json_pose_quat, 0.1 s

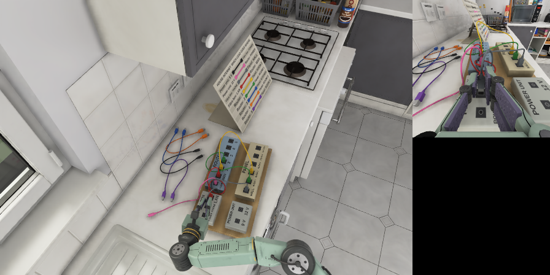R 862 -329 101, 1 -95 -30, -100 -1 0, 13. Base. Camera 626 153 1197, 25 -57 -79, -94 -33 -6
{"arm": {"position": [0.862, -0.329, 0.101], "rotation": [0.416, 0.574, -0.567, 0.420], "gripper": 0.013}, "base": [0.000, 0.000, 0.000]}

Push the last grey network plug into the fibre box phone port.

{"arm": {"position": [0.863, -0.328, 0.098], "rotation": [0.418, 0.573, -0.567, 0.418], "gripper": 0.000}}
